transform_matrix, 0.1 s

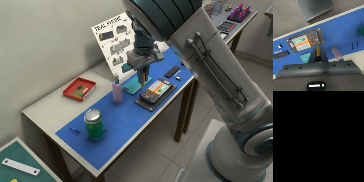R 449 -115 852, 0 1 -100, 33 94 1, 14. Base. Camera 120 431 1359, 41 -62 -67, -84 -55 0
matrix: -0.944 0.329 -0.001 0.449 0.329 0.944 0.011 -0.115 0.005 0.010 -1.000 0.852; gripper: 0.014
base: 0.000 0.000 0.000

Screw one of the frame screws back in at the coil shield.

matrix: -1.000 0.020 -0.005 0.449 0.020 1.000 0.010 -0.115 0.005 0.010 -1.000 0.855; gripper: 0.000
